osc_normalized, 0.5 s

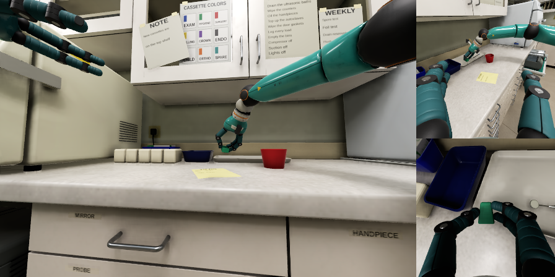R 789 7 72, 60 36 -71, 34 -92 -19, 21, tips 0 -19 145, 12 17 146, -12 21 146. L 384 244 234, 62 -77 -14, -79 -60 -13, 126, tips 0 75 145, 12 -74 147, -12 -74 147. Camera 182 10 65, 99 12 7, 12 -99 0

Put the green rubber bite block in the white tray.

[0.226, -0.107, -0.170, 0.044, -0.044, -0.105, 0.90, 0.000, -0.011, 0.003, 0.000, 0.004, -0.001, 0.000, 0.004, 0.000, 0.000, 0.000, 0.000, 0.000, 0.000, 0.000, -1.00, 0.000, 0.000, 0.000, 0.000, 0.000, 0.000, 0.000, 0.000, 0.000]
